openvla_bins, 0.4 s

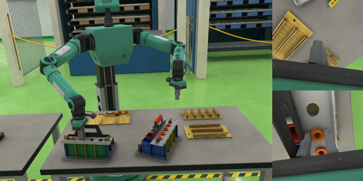R -303 262 1354, 6 94 35, -14 35 -93, 28. L 262 46 1540, 3 94 34, -55 -27 79, 0. Base. Camera 815, -5 -94 -34

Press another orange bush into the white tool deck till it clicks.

127 141 135 128 128 128 43 128 127 128 128 128 128 0 128 128 128
